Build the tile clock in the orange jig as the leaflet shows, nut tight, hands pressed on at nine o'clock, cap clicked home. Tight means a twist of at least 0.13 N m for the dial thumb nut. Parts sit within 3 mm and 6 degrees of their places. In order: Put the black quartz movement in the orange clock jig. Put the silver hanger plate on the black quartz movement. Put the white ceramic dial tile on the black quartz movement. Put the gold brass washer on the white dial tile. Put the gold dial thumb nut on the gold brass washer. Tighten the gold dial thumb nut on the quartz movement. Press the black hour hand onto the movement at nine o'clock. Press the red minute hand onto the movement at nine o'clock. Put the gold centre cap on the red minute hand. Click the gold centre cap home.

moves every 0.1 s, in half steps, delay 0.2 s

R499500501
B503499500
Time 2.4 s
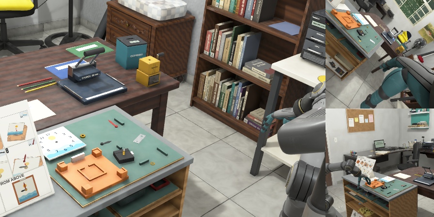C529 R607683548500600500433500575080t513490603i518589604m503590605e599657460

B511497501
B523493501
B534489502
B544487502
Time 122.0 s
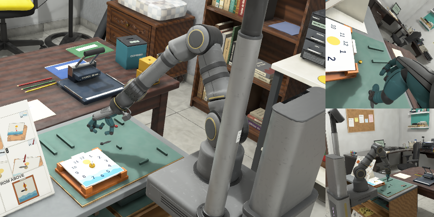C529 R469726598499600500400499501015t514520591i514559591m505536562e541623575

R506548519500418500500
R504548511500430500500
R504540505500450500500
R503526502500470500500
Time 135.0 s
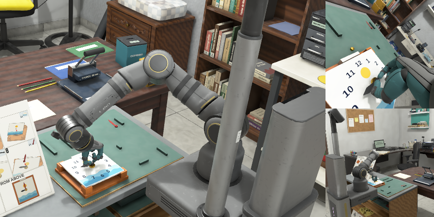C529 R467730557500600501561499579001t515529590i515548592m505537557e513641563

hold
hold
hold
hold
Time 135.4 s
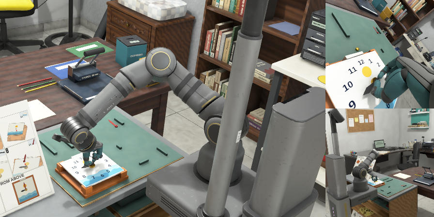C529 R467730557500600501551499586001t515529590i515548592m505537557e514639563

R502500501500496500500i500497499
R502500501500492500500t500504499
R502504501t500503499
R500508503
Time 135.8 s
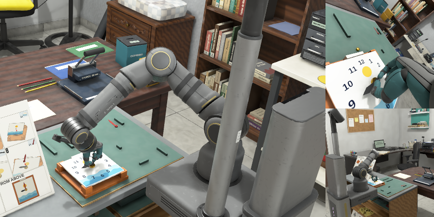C529 R467730557500600501550499587001t515529590i515548592m505537557e514639563

R500510503
R502514501m500500499
R502516501t501504499i501496499
R502516501m500500498
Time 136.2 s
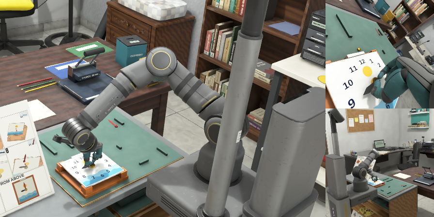C529 R467730557500600501548499588001t515528590i515548592m505537556e514639563

Ri501496498
R500514503498500499500
hold
hold
hold
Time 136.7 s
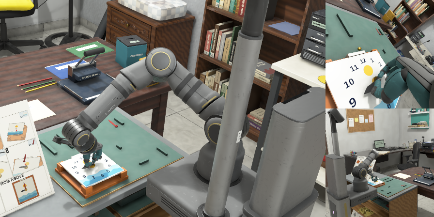C529 R467731557500600501548499588001t515529588i516549592m505537555e513640563

hold
R502504504t500502501
R502500504t500501501i500499500
R502498504t500499500i500501500
R503496502t500499500
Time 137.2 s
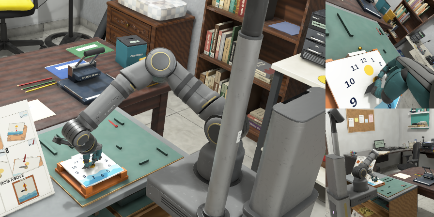C529 R467731557500600500548500588001t514529588i516548591m505537554e513640563

R502484504t500498500i500502500
R503472510500498500500t500497501i500503500
R506464535499490502500t500497500i500504500m500500501
R513466565497482500500t500499501i499504500m500499504
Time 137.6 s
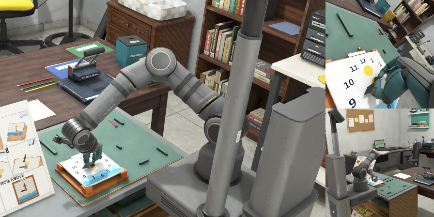C529 R467730558500600500548499588004t514527588i516550591m505537554e514638564

R518476602498472499500t500499501m500500505
R525488627500466500500m500500505
R525494642500462500500t500499501m500500504
R528498649500462500500
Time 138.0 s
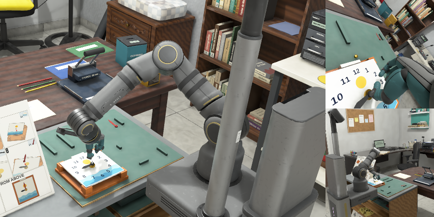C529 R469725568500600500539500592008t514525589i515554591m505537559e522632568

R528498649500462500500
R529500650500462500500e569486542
R528500652500460500500e567492541
R528500652500460500500e564498538
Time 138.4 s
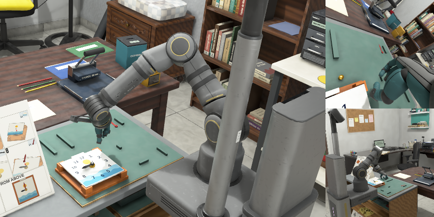C529 R473725591500600499519501598008t514525590i515555591m505536562e532629575

R528500652502460501500e559504537
R528502649502460501500
R526522641502462501500m500500501
R525542627502462501500
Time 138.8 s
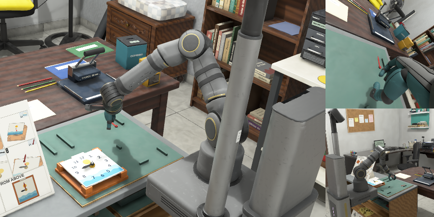C529 R477725614500600499497501600008t514525590i515555591m505536562e542629581

R518564592502468501500
R512570554500474500500
R505556524500484500500
hold
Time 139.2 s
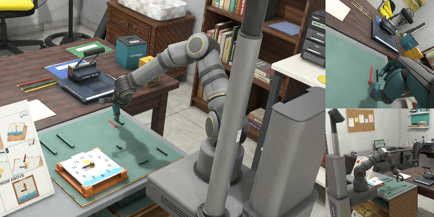C529 R480732633500600500478501597009t514524590i515555591m505536563e546636587

hold
hold
hold
hold
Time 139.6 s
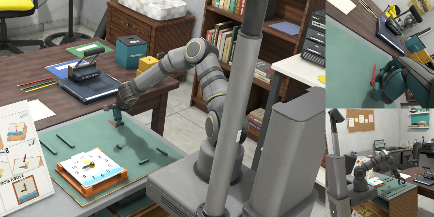C529 R481737635500600499473501596009t514524590i515555591m505536563e545638589

R503502500t500501500i500499500
R503506500502502501500t501504499i501496499m500500498
R502508497t500501500i500499500m500500499
R501510498t500503499i500497499m500500499
R501512498t500499501i499501501m500500501
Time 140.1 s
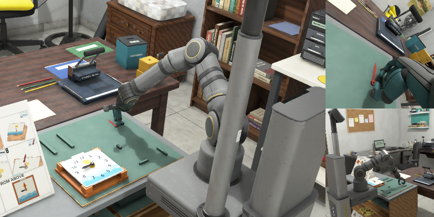C529 R481738635500600500473500596006t515526590i515553591m505536562e545638589

R501512498
R500512500
R500512500
R500512500
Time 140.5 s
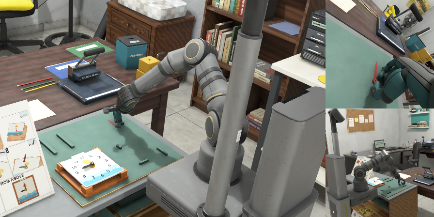C529 R481739634500600500473500596006t514526591i515553592m505536562e544639589

R500512500
R500510500
R500498500
hold
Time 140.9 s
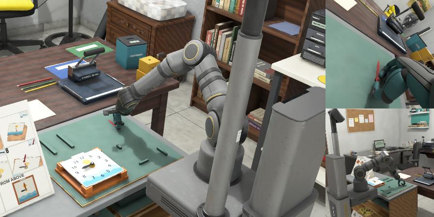C529 R481741634500600500473500596006t514526591i515553591m505536562e544641589

hold
hold
hold
R502500501
